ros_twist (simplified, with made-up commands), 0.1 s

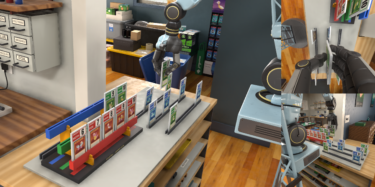R 554 2 292, 8 -2 -100, 99 -7 9, 0, tips 0 -13 175, 30 10 178, 0 10 178, -30 10 178. Base. Camera 92 1245 743, 39 -83 -40, -89 -45 5

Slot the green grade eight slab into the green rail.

twist: {linear: {x: 0.103, y: 0.254, z: 0.090}, angular: {x: 0.00, y: 0.00, z: 0.00}}
gripper: {position: 0.000}
thumb: {thumb_x: 0.000, thumb_y: 0.000, thumb_z: 0.000}
index: {index_x: 0.000, index_y: 0.000, index_z: 0.000}
middle: {middle_x: 0.000, middle_y: 0.000, middle_z: 0.000}
ring: {ring_x: 0.000, ring_y: 0.000, ring_z: 0.000}
cmd_vel: {linear: {x: 0.000, y: 0.000}, angular: {z: 0.00}}
